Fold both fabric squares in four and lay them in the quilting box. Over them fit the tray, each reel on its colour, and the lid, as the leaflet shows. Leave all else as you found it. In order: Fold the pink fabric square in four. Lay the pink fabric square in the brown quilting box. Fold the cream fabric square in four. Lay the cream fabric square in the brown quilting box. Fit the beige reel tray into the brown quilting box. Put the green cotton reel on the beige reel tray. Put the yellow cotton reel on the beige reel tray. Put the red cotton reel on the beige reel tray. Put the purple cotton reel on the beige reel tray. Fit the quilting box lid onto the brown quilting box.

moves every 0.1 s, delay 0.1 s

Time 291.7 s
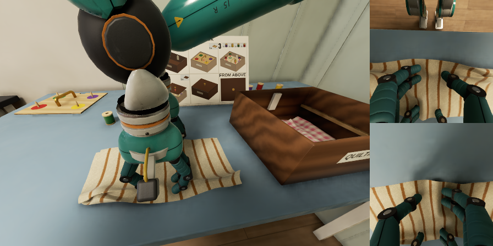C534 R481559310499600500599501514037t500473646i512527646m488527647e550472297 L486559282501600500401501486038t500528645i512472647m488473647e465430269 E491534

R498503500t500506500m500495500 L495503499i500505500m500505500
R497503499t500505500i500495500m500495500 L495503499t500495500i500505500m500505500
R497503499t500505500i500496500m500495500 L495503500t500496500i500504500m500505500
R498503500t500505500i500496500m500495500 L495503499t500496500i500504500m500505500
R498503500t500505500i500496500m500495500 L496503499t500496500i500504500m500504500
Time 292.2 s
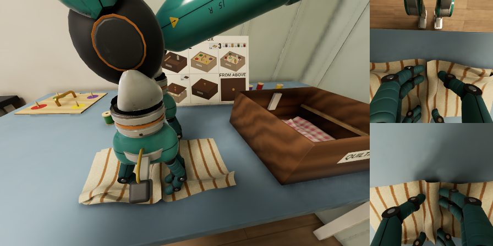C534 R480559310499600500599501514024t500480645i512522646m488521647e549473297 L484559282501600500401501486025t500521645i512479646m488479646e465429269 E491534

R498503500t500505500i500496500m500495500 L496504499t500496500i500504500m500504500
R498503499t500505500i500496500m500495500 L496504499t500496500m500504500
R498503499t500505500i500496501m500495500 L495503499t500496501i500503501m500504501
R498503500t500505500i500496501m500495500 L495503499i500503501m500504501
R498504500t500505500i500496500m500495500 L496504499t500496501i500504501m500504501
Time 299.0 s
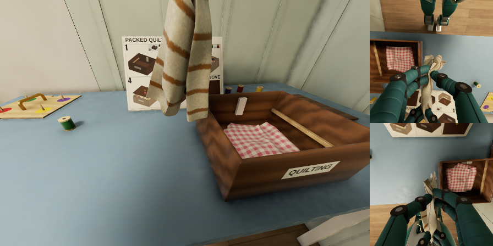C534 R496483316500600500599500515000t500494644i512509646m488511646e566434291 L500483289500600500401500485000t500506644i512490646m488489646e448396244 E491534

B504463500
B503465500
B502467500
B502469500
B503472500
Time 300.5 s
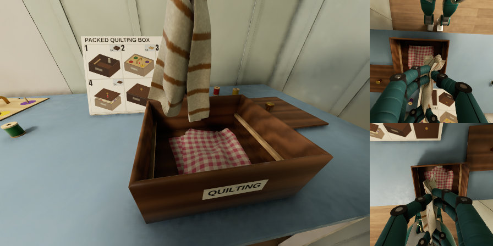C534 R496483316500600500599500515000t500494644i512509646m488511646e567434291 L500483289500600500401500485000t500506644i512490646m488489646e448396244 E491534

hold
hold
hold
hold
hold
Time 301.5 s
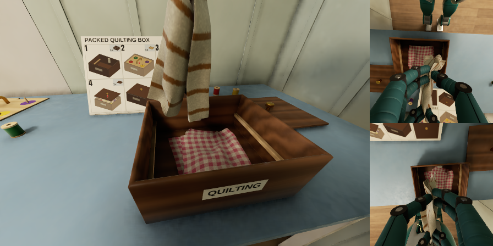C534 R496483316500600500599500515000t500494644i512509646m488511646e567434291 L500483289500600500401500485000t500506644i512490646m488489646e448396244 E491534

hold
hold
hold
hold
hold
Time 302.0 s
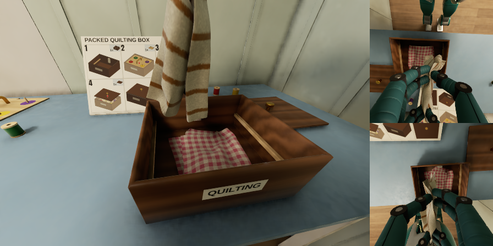C534 R496483316500600500599500515000t500494644i512509646m488511646e567434291 L500483289500600500401500485000t500506644i512490646m488489646e448396244 E491534

hold
hold
hold
hold
hold
hold
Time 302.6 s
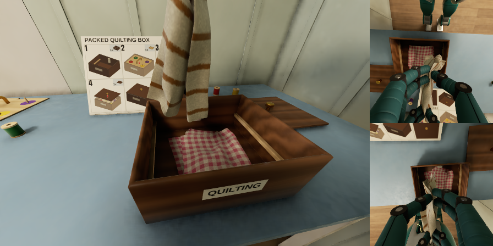C534 R496483316500600500599500515000t500494644i512509646m488511646e567434291 L500483289500600500401500485000t500506644i512490646m488489646e448396244 E491534

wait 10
R501517500500499500500 L502517501500499500500
R502535501500498500500 L503534501500498500500
R501543501 L502542501
R497539501500498500500 L499539501500499500500
R491536499 L492536499
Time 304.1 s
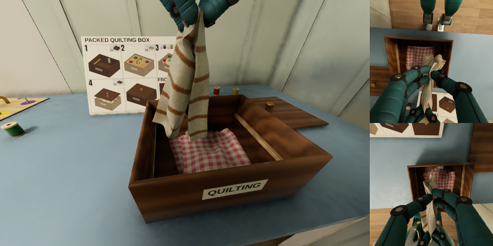C534 R496495317500600500599500517000t500494644i512509646m488511646e568440293 L501495289500600500401500483000t500506644i512490646m488489646e451399248 E491534

R487535497 L487535497
R484533497 L484533497
R486533498 L486533498
R498530500 L498530500
R512528502 L511528502
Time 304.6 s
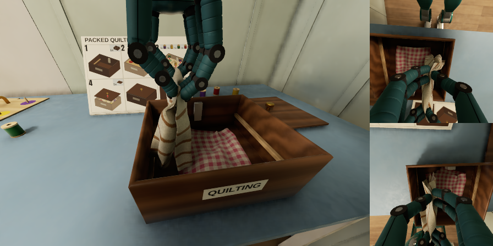C534 R490514316501600500598499518000t500494644i512509646m488511646e562449296 L495514288500600500402500482000t500506644i512490646m488489646e453405254 E491534

R522527503 L522527504
R526527504 L526527504
R526526504500500501500e523509498 L527527504
R527527504 L527527504
R527526504 L526526504
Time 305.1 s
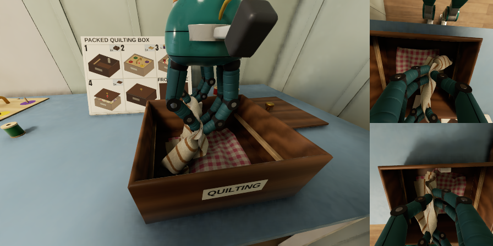C534 R500529317500600500598500518000t500494644i512509646m488511646e571456296 L505529290500600499402500482000t500506644i512490646m488489646e464416260 E491534

R527527504 L527526505
R527526504 L527526505501500500500
R526526504 L526526504
R524524504 L523524504
R520521503 L520521503
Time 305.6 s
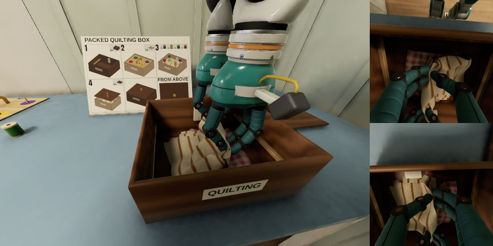C534 R515543320500600500598500518000t500494644i512509646m488511646e582463294 L519543293500600500402500482000t500506644i512490646m488489646e477430264 E491534

R514514502 L514514502
R509509501 L509509501
L504504501
hold
hold
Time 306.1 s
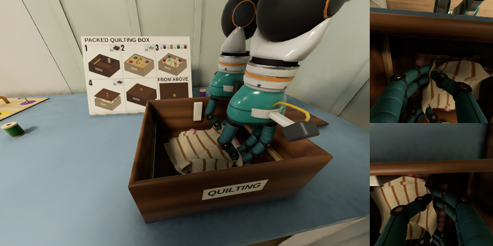C534 R521550321500600500598500518000t500494644i512509646m488511646e587466292 L526550294500600500402500482000t500506644i512490646m488489646e483439264 E491534

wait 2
R500499501t500514492i500487494m500487494 L500499500t500484492m500512495
Rt500503497i500497498m500496498 L500498501t500496496i500504497m500503497
R500498500t500486501i500512500m500510500 Lt500513500i500489500m500490500
R500498500t500477502i500520501m500518501 L500498500t500523501i500482501m500482501
R500498500t500475502i500521501m500520501 Lt500525502i500480501m500481502
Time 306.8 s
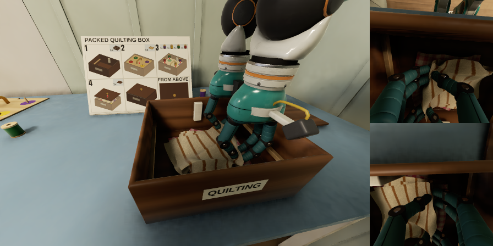C534 R521550321500600500598500518002t500492643i512510645m488511646e587466292 L526549294500600500402500482001t500508644i512489645m488489645e482439264 E491534

R500495500t500485501i500513501m500513501 L500495500t500515501i500487501m500488501
R497481499t500495500m500505500 L497480500i500495500
R493465499i500501500 L493463499
R491454499 L491453498
R492452499500501499500 L490452498
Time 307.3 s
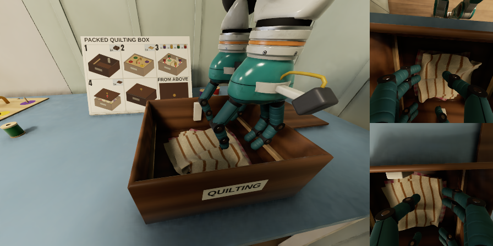C534 R519539321500600500598500518042t500470646i512529647m488529647e587462292 L524538294500600500402500482042t500530645i512471647m488471647e480431263 E491534

R496457502500504500500e498475498 L483457503499501500500e474471496
R502465506500508500500 L474465508499503500500
R512478513499515500500 L459480515500506500500
R521489519499522500500 L448491521500508500500
R525496522500525500500 L443497523499508501500
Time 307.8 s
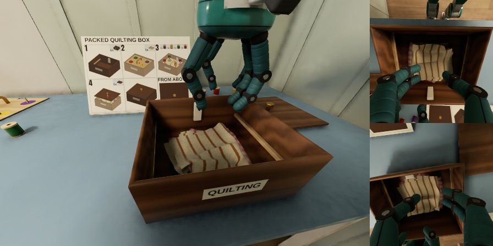C534 R521521325500600500600500501042t500470646i512529647m488529647e588451291 L510520298501600501401501488042t500530645i512471647m488471647e465417261 E491534

R527497522500525499500 L443498523499508501500
R526497521500525499500 L443498522500509500500
R526497521500525500500 L442497521500509500500
R526497521500525500500 L443497518500509501500
R527497521500525499500 L443497514500509501500e452507499
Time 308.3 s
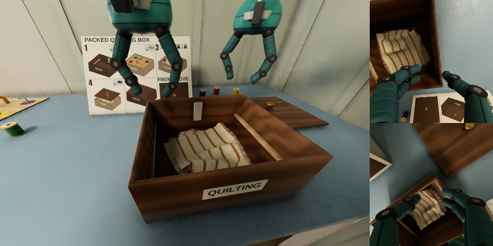C534 R535519336500600500590500456042t500470646i512529647m488529647e593450289 L479519310501600500400501505042t500530645i512471647m488471647e441416264 E491534

R526497521500525499500 L444497508499508500500e448509496
R526496522501525500500 L443498503499508500500e447509491
R526497521501525500500 L443498498500509500500e449509487
R526496521500525500500 L444497494500509500500e452507482
R526496521500525499500 L444497490500508500500e451508477
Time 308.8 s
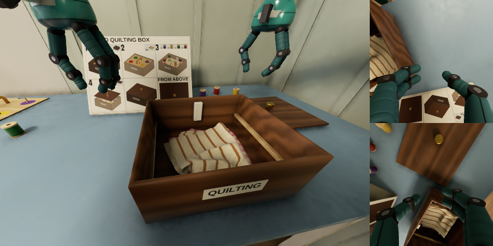C534 R549517348500600500560500420042t500470646i512529647m488529647e595451288 L448517312501600500402501521042t500530645i512471647m488471647e414420260 E491534

R525497521500524499500 L443497485500508501500e454507473
R521498518500521500500 L443498480499509501500e453510468
R517497514501517500500 L444496478499509500500e456511464
R512499509501511499500 L443498476499508500500e460510461
R506498506500506499500 L446497477500508500500e464513461
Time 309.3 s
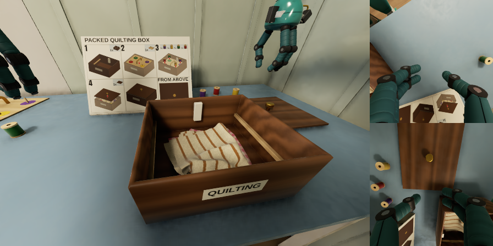C534 R561516357500600500525500403042t500470646i512529647m488529647e592452289 L417516302501600500407501536042t500530645i512471647m488471647e388426244 E491534

R503501502500503500500 L454499479500507501500e471514466
L463498485500506501500
L475497490500504500500
L485500493499502500500
R500500501
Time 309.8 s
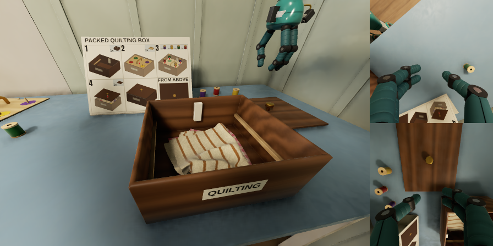C534 R562515358500600500522500402042t500470646i512529647m488529647e592452289 L397515293501600500411501546042t500530645i512471647m488471647e375431228 E491534

L498500500
hold
hold
R500499500 L500499500
R500498500 L500498500
R500497500e506499502 Le496505498
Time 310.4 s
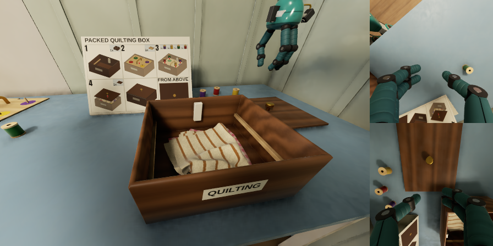C534 R562515358500600500522500402042t500470646i512529647m488529647e591452289 L396515293500600500411500546042t500530645i512471647m488471647e374431227 E491534

Re510502504 L501499500e493511497
Re513508506 L500500500500500500500e490518497
R500493501501500500500e513506504 Le490520494
R500497499e511510504 Le491524496
Re509513504 L501498500e492526497
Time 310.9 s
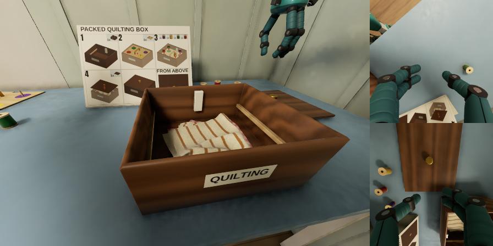C534 R562505359500600500522500402042t500470646i512529647m488529647e596445292 L396505294500600500411500546042t500530645i512471647m488471647e371428226 E491534

R500498500e507515504 L501499500e493527498
R500499501e505514504 Le495525499
Re503513504 L500500500e496522500
R500500500e502511503 L500501500e497518501
R500500500e501508502 Le498512502
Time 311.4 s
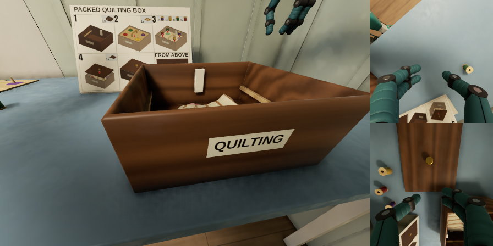C534 R562492360500600500522500402042t500470646i512529647m488529647e599439295 L396491295500600501411500546042t500530645i512471647m488471647e367428226 E491534

R500503500e500506502 L500502501e499508502
hold
L500501500
hold
hold
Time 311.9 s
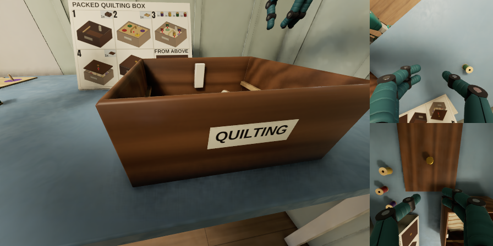C534 R562489361500600500522500402042t500470646i512529647m488529647e600439296 L396489295500600500411500546042t500530645i512471647m488471647e367430227 E491534

hold
B500501500
B499503498
B498505494
B496509491
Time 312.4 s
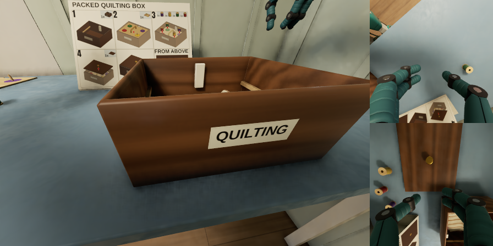C534 R562490361500600500522500402042t500470646i512529647m488529647e600439296 L396489295500600500411500546042t500530645i512471647m488471647e367430226 E491534

B495512488
B494515484
B493518481
B492521478
B491524476
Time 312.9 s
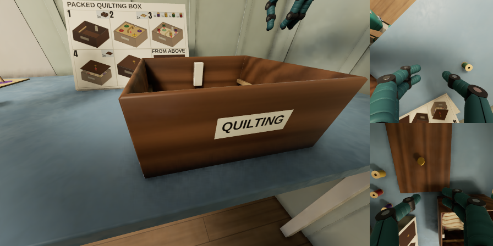C534 R562490361500600500522500402042t500470646i512529647m488529647e600439296 L396489295500600500411500546042t500530645i512471647m488471647e366430227 E491534

B490527473
B489529470
B488531468
B488533466
B487535464
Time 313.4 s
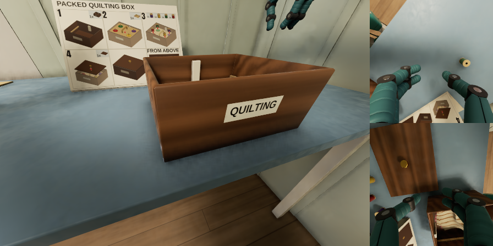C534 R562490361500600500522500402042t500470646i512529647m488529647e600439296 L396489295500600500411500546042t500530645i512471647m488471647e367430227 E491534

B487537463
B486538461
B486539460
B485540460
B485540459
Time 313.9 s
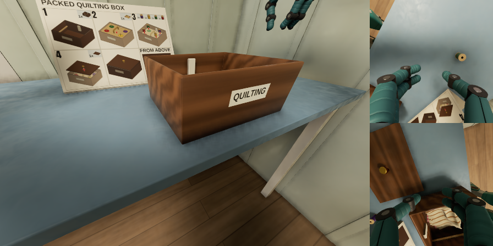C534 R562490361500600500522500402042t500470646i512529647m488529647e600439299 L396489295500600500411500546042t500530645i512471647m488471647e368430226 E491534

B485540458
B486541458
B486541459
B486540460
B486538461
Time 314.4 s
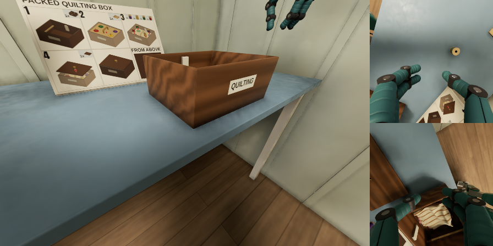C534 R562490361500600500522500402042t500470646i512529647m488529647e600439299 L396489295500600500411500546042t500530645i512471647m488471647e368430226 E491534

B486537462
B486536463
B487535465
B488533466
B489531468
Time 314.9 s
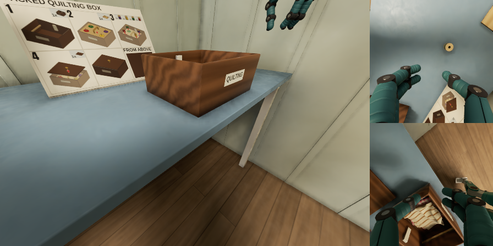C534 R562490361500600500522500402042t500470646i512529647m488529647e600439298 L396489295500600500411500546042t500530645i512471647m488471647e368430226 E491534

B489528471
B490525474
B491523476
B492520479
B493517482
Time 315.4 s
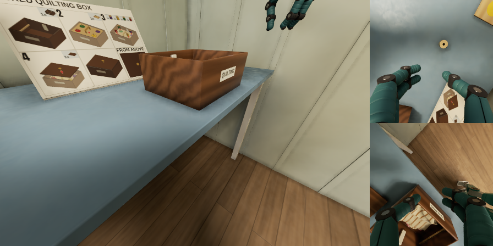C534 R562490361500600500522500402042t500470646i512529647m488529647e600439298 L396489295500600500411500546042t500530645i512471647m488471647e367430226 E491534

B495514486
B496511489
B497508492
B498505495
hold
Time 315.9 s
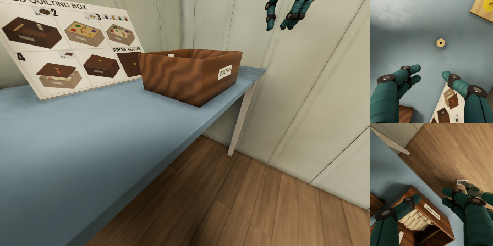C534 R562490361500600500522500402042t500470646i512529647m488529647e600439296 L396489295500600500411500546042t500530645i512471647m488471647e367430227 E491534

hold
L477502494500491500500
L453504487500482500500
L442505483500479500500
L443504483500479500500
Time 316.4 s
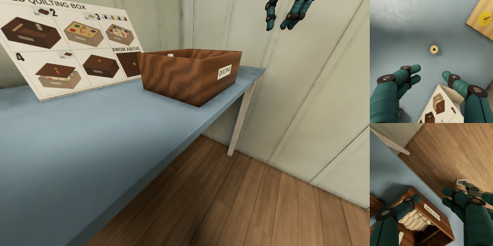C534 R562490361500600500522500402042t500470646i512529647m488529647e600439296 L383490292501600500405500531042t500530645i512471647m488471647e365433221 E491534

L444504484500479501500
L444504484500479501500
L444504484500479501500
L444505484499479501500
L444505484499479501500
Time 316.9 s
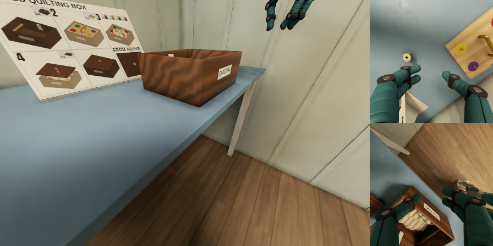C534 R562490361500600500522500402042t500470646i512529647m488529647e600439296 L356492284501600501400501496042t500530645i512471647m488471647e363439209 E491534

L444504484500479501500
L444504484500479501500
L444504484500479501500
L444504485500479501500
L445505485500479501500
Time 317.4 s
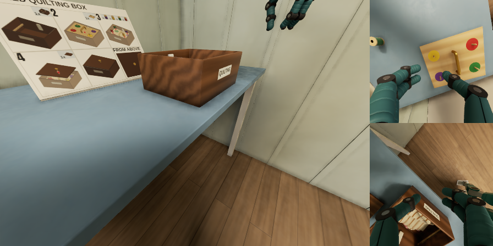C534 R562490361500600500522500402042t500470646i512529647m488529647e600439296 L325495275501600500410501457042t500530645i512471647m488471647e362439211 E491534

L451506486500480501500e502498531
L457507489500481501500e503503538
L469513493500488502500e502509530
L482526495e499515517
L491527498500499501500
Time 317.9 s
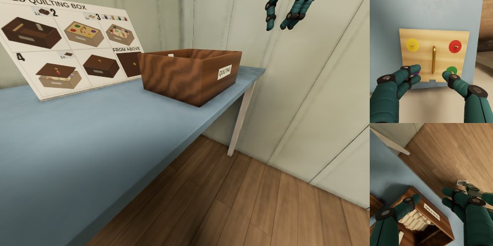C534 R562490361500600500522500402042t500470646i512529647m488529647e600439296 L300501267501600500429500430042t500530645i512471647m488471647e363441227 E491534

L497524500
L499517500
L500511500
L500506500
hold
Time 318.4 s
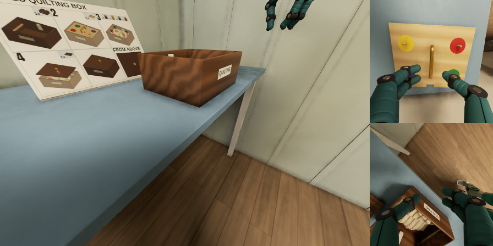C534 R561490361500600500522500402042t500470646i512529647m488529647e600439296 L299510267500600500429500429042t500530645i512471647m488471647e363445229 E491534

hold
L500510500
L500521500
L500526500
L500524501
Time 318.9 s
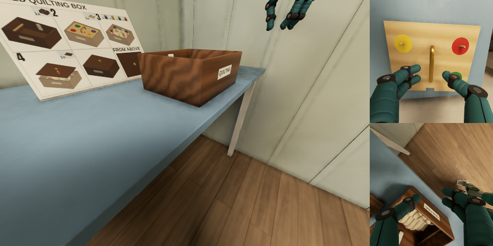C534 R562490361500600500522500402042t500470646i512529647m488529647e600439296 L299517267500600500429500429042t500530645i512471647m488471647e362447229 E491534

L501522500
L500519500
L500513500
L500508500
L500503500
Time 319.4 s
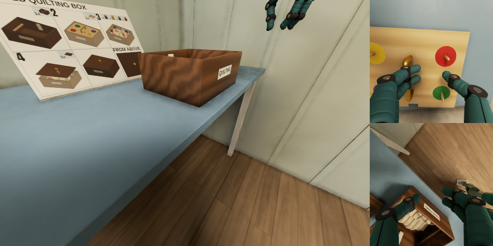C534 R561490361500600500522500402042t500470646i512529647m488529647e600439296 L299526267500600500429500429042t500530645i512471647m488471647e362451231 E491534

hold
hold
L500481500
L501464502
L505468512
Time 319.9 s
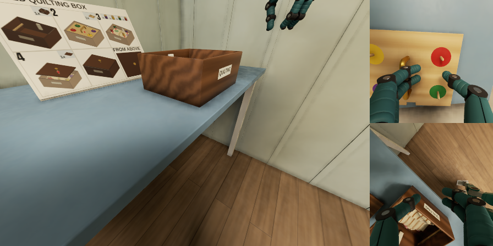C534 R562490361500600500522500402042t500470646i512529647m488529647e600439296 L299522267500600500429500429042t500530645i512471647m488471647e362450230 E491534

L509484523
L510495528
L509499526
L507500519
L505500511
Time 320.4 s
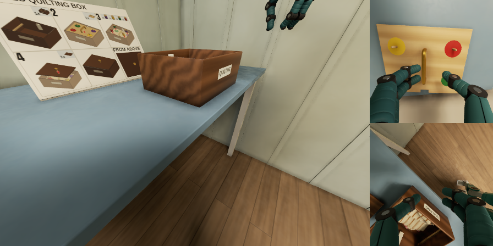C534 R562490361500600500522500402042t500470646i512529647m488529647e600439296 L304515279500600500429500429042t500530645i512471647m488471647e364448235 E491534

L502500505
hold
hold
hold
L501511502
L502522505
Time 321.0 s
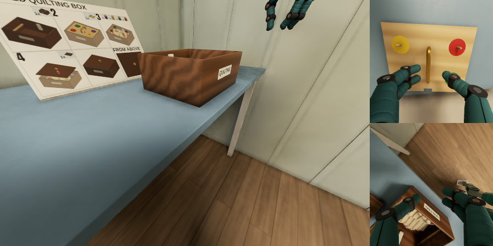C534 R561490361500600500522500402042t500470646i512529647m488529647e600439296 L304515281500600500429500429042t500530645i512471647m488471647e364448238 E491534

L503524507
L502520506
L502514504
L501509502
hold
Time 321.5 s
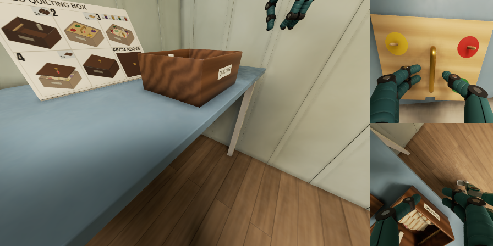C534 R562490361500600500522500402042t500470646i512529647m488529647e600439296 L305526284500600500429500429042t500530645i512471647m488471647e365454241 E491534

hold
L500500500
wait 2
Lt500495500i500505500m500505500
hold
Li500505500m500505500
Lt500495500i500505500m500505500
